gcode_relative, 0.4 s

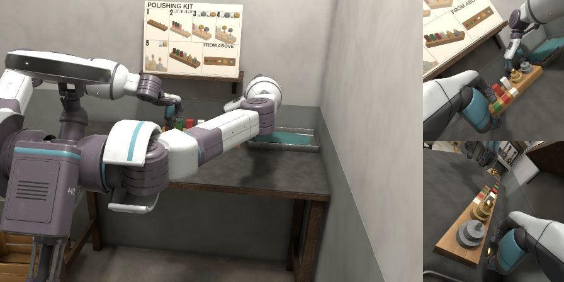R 954 -388 844, 13 0 -99, 13 99 1, 37, tips 21 29 153, 30 87 155, 5 87 154. L 748 -152 939, 21 -5 -98, -94 25 -21, 38, tips 22 -29 153, 29 -87 155, 5 -87 154. Base. Camera -769 -470 1582, 90 9 -43, 12 -99 3

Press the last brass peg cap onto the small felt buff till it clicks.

T1 G91 G1 X0.2 Y-0.1 Z-9.8 A0.0 B0.0 C0.0 S37.4
T2 G91 G1 X0.0 Y0.0 Z0.0 A0.0 B0.0 C0.0 S37.4
